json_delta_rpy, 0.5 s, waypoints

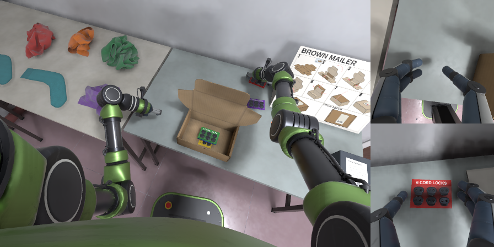R 834 -279 800, 52 -20 -83, -25 -97 7, 100, tips 0 -59 145, 12 58 147, -12 58 146. L 501 239 847, 34 -15 -93, -5 -99 14, 39, tips 0 29 145, 12 -28 147, -12 -27 146. Base. Camera 97 11 1575, 46 8 -89, 17 -99 0

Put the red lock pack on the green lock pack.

{"right": {"position": {"x": -0.8, "y": 0.2, "z": -2.2}, "rotation": {"roll": -0.1, "pitch": 0.2, "yaw": 0.0}, "grip": 0.58, "thumb": {"thumb_x": 0.0, "thumb_y": 13.9, "thumb_z": -0.1}, "index": {"index_x": 0.0, "index_y": -13.5, "index_z": 0.0}, "middle": {"middle_x": 0.0, "middle_y": -14.8, "middle_z": 0.0}}, "left": {"position": {"x": 0.3, "y": -0.2, "z": -0.2}, "rotation": {"roll": 0.0, "pitch": 0.1, "yaw": 0.0}, "thumb": {"thumb_x": 0.0, "thumb_y": -0.1, "thumb_z": 0.0}, "index": {"index_x": 0.0, "index_y": 0.4, "index_z": -0.1}, "middle": {"middle_x": 0.0, "middle_y": 0.5, "middle_z": -0.1}}, "base": {"forward": 0.1, "left": -0.1, "turn_left": 0.0}}
